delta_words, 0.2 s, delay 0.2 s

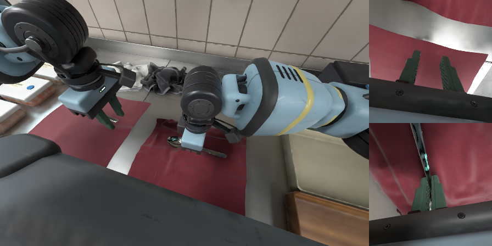R 28 371 181, -1 100 0, -27 0 -96, 6. L -189 287 221, 0 100 0, -29 0 -96, 35. Base. Head 17 54. Camera 392, 0 81 58, 100 0 0

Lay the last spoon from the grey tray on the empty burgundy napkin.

R left 1 up 1 near 6 ccw 1 close 6
